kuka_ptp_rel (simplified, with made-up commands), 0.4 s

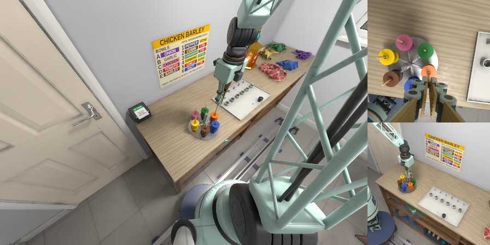R joints 4 18 131 0 31 -39, 550 -36 229, 0 0 -100, 57 -82 0, 4. Torso joints 166. Base. Camera 52 205 736, 58 -4 -81, -7 -100 0

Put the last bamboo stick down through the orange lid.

PTP_REL {A1 0.01, A2 4.40, A3 2.22, A4 0.09, A5 -6.65, A6 -0.11}
GRIP(0.0)
